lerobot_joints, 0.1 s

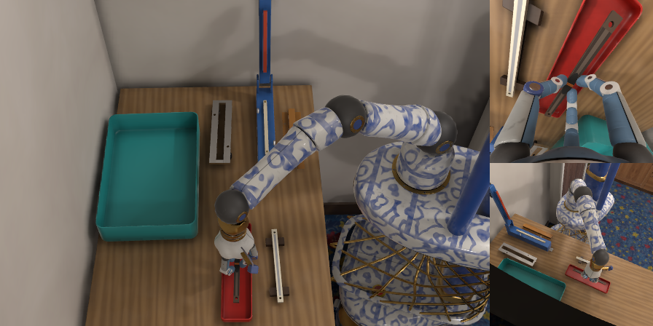R joints -38 50 24 60 -19 73 41, 444 455 54, 0 1 -100, 95 31 0, 17, tips 0 -16 149, 14 9 147, -14 9 148. Torso joints 398. Camera 159 1132 1448, 21 -56 -80, -94 -33 -2
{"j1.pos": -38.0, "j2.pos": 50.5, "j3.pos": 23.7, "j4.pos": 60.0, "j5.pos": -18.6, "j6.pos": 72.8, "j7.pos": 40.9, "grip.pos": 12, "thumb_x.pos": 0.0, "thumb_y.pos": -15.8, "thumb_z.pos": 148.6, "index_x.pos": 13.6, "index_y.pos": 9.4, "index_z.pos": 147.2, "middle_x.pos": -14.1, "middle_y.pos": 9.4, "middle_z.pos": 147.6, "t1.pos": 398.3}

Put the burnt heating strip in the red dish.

{"j1.pos": -38.0, "j2.pos": 51.7, "j3.pos": 23.3, "j4.pos": 61.0, "j5.pos": -18.8, "j6.pos": 70.5, "j7.pos": 41.0, "grip.pos": 1, "thumb_x.pos": 0.0, "thumb_y.pos": -6.0, "thumb_z.pos": 144.4, "index_x.pos": 10.3, "index_y.pos": 2.9, "index_z.pos": 144.6, "middle_x.pos": -10.7, "middle_y.pos": 3.2, "middle_z.pos": 145.0, "t1.pos": 398.4}
